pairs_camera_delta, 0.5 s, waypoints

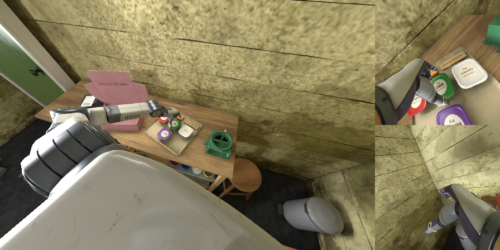R 554 311 216, 25 -52 82, 94 -9 -34, 96, tips 15 -12 123, 21 106 124, 4 106 125, -13 107 122, -28 104 102. L -79 -22 844, 11 64 76, -60 65 -46, 62, tips 15 6 124, 15 -100 126, 6 -44 74, -10 -41 65, -22 -39 59. Base. Head 36 54. Camera 753, 0 -58 -81

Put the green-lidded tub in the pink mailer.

R: position x=+0 y=+0 z=+0 | L: position x=-1 y=+13 z=+18 rotation rx=-0.5 ry=-0.6 rz=-1.7 grip=-1 thumb thumb_x=+0 thumb_y=+0 thumb_z=+0 index index_x=+0 index_y=+0 index_z=+0 middle middle_x=+0 middle_y=+0 middle_z=+0 ring ring_x=+0 ring_y=+0 ring_z=-1 little little_x=+1 little_y=+0 little_z=-1 | base forward=+0 left=+0 turn_left=+0.0
